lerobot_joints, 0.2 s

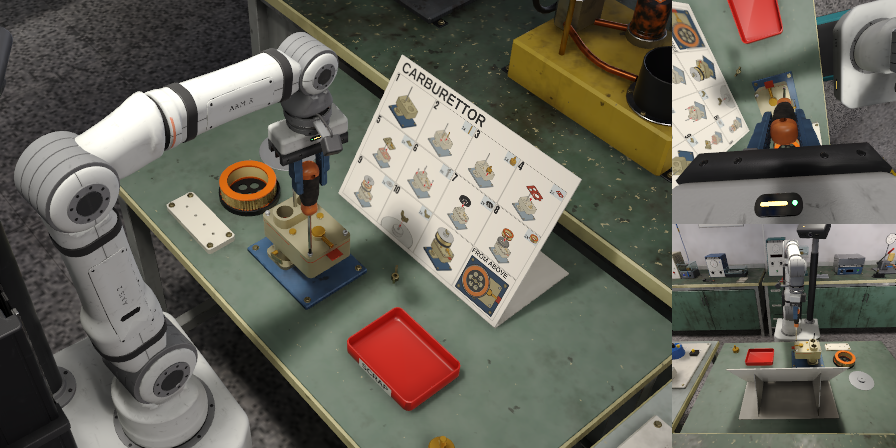R joints -6 -12 110 0 82 103, 383 34 281, -1 0 -100, -99 11 1, 31. Torso joints 352. Base. Camera -184 -829 1292, 40 55 -73, 81 -58 0
{"j1.pos": -6.1, "j2.pos": -11.9, "j3.pos": 110.3, "j4.pos": -0.2, "j5.pos": 81.9, "j6.pos": 102.6, "grip.pos": 28, "t1.pos": 351.8, "forward.pos": 0.0, "left.pos": 0.0, "turn_left.pos": 0.0}

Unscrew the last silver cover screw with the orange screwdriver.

{"j1.pos": -6.3, "j2.pos": -11.6, "j3.pos": 110.5, "j4.pos": -0.3, "j5.pos": 81.5, "j6.pos": 79.3, "grip.pos": 0, "t1.pos": 351.7, "forward.pos": 0.1, "left.pos": 0.0, "turn_left.pos": 0.0}
